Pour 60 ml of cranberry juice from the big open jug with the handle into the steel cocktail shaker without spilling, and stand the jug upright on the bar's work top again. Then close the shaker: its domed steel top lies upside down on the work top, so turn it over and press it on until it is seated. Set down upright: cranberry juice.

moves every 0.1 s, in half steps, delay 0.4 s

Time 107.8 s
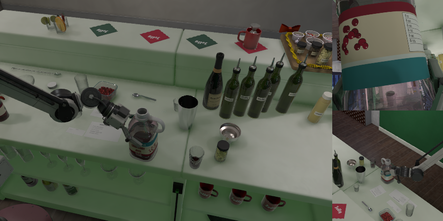C545 R479684405580555478526500596123e352567380

hold
hold
R502502500
hold
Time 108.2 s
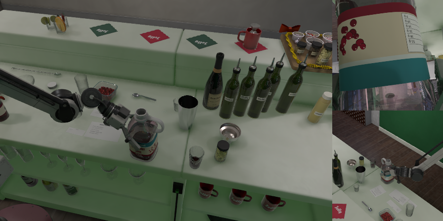C545 R479685405580556478526501596126e352567380

hold
R491500505
R479498507
R456494514
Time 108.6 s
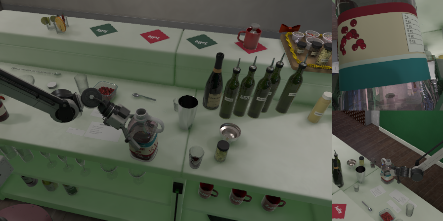C545 R479685405580556478526501596126e352567380

R435490517
R412484524
R397476528504500503500
R382460538512506514500
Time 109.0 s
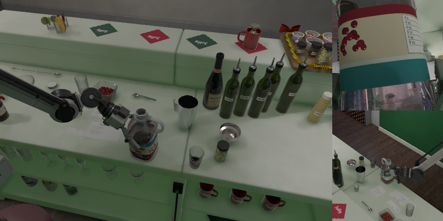C545 R478685405580556478526501596126e351566380

R374446549525512526500
R379442556536520543500
R386446561546524559500
R398452562553528570500
